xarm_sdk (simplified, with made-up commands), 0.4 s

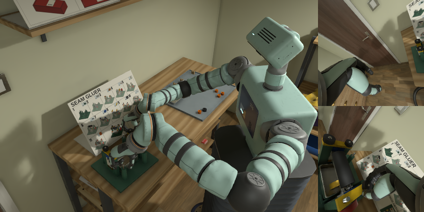R 563 -137 158, 0 0 -100, 95 -31 0, 23, tips 11 21 104, 20 56 105, 6 56 105. L 558 234 347, 0 0 -100, -100 0 0, 21, tips 13 -16 104, 13 -62 105, 5 -37 62. Base. Camera 462 763 992, -3 -79 -61, -100 4 0
right.set_servo_cartesian([563.4, -136.8, 158.2, 179.9, 0.2, 72.1])
right.set_gripper_position(239)
right.move_thumb(11.5, 21.0, 104.2)
right.move_index(20.1, 56.1, 105.1)
right.move_middle(5.6, 56.4, 105.1)
left.set_servo_cartesian([558.0, 233.6, 346.6, -179.9, 0.0, -90.0])
left.set_gripper_position(220)
left.move_thumb(13.0, -16.1, 104.4)
left.move_index(13.2, -62.4, 105.5)
left.move_middle(5.0, -36.9, 61.9)
base.move(0.0, 0.0, 0.0)

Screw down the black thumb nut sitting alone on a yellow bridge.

right.set_servo_cartesian([562.7, -137.7, 158.0, 180.1, -0.2, 117.9])
right.set_gripper_position(306)
right.move_thumb(11.3, 17.4, 104.2)
right.move_index(20.1, 58.3, 105.0)
right.move_middle(5.7, 60.0, 105.1)
left.set_servo_cartesian([557.5, 232.1, 347.1, -179.9, 0.0, -90.0])
left.set_gripper_position(219)
left.move_thumb(12.7, -15.8, 104.4)
left.move_index(13.1, -62.1, 105.4)
left.move_middle(4.7, -37.1, 61.8)
base.move(-0.1, 0.1, 0.0)
